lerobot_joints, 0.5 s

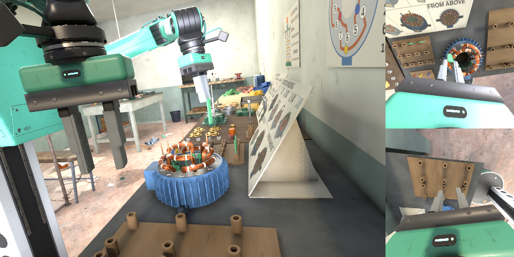R joints 104 60 -101 105 -83 89 -61, 568 -343 1033, 1 0 -100, -96 -26 -1, 32. L joints 110 24 -107 92 102 -75 47, 633 59 1054, 13 -5 -99, -33 -95 0, 14. Torso joints 635. Base. Camera 749 -571 1122, -25 94 -23, 97 22 -13
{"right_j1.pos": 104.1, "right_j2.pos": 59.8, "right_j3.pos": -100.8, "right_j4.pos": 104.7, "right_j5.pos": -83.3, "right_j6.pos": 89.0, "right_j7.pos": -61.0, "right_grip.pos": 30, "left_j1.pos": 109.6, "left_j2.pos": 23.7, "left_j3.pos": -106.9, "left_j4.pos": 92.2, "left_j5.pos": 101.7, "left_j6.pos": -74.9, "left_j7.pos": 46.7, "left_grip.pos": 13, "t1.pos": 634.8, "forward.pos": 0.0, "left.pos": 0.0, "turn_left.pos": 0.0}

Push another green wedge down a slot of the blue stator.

{"right_j1.pos": 104.1, "right_j2.pos": 59.6, "right_j3.pos": -100.8, "right_j4.pos": 104.7, "right_j5.pos": -83.3, "right_j6.pos": 89.0, "right_j7.pos": -60.9, "right_grip.pos": 30, "left_j1.pos": 106.8, "left_j2.pos": 15.0, "left_j3.pos": -105.2, "left_j4.pos": 90.0, "left_j5.pos": 101.0, "left_j6.pos": -73.1, "left_j7.pos": 44.3, "left_grip.pos": 0, "t1.pos": 634.7, "forward.pos": 0.0, "left.pos": 0.0, "turn_left.pos": 0.0}
